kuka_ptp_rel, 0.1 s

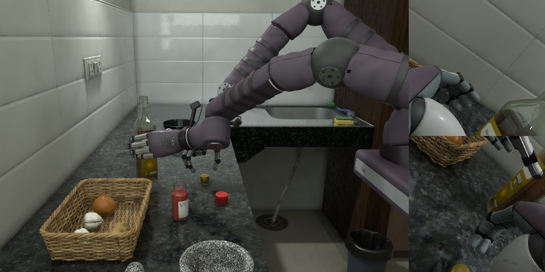R joints 8 37 -6 101 17 4 -45, 632 -328 51, 0 0 -100, 98 18 0, 57, tips 15 6 140, 24 78 140, 7 78 140, -9 32 71, -22 32 63. L joints -26 77 11 58 31 -28 25, 797 -277 160, 43 -84 -33, -89 -46 0, 99, tips 15 15 139, 21 -99 141, 4 -99 140, -12 -100 136, -28 -102 121. Torso joints 590. Camera 642 752 467, -1 -96 -27, -100 1 0

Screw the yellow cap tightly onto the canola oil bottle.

R: PTP_REL {A1 0.93, A2 0.80, A3 0.85, A4 0.00, A5 -0.20, A6 -1.14, A7 -0.45}
R: GRIP(33.2)
R: SET_thumb({thumb_x 0.0, thumb_y 1.5, thumb_z 0.0})
R: SET_index({index_x 0.0, index_y -2.7, index_z 0.0})
R: SET_middle({middle_x 0.0, middle_y -2.7, middle_z 0.1})
L: PTP_REL {A1 -0.99, A2 2.68, A3 -0.94, A4 -5.32, A5 3.87, A6 2.17, A7 -3.21}
L: GRIP(88.8)
